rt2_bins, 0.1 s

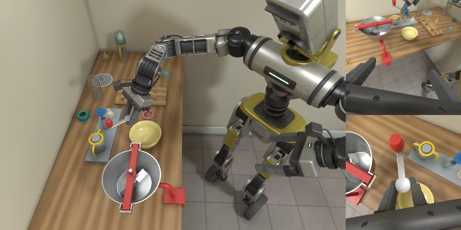R 541 -292 223, 49 -2 -87, -4 -100 0, 27. L 369 142 351, 26 -74 -62, -96 -25 -10, 110. Camera 778 220 896, -42 -48 -77, -76 65 1

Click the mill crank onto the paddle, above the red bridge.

0 138 143 132 129 128 138 215 128 128 128 128 128 128 0
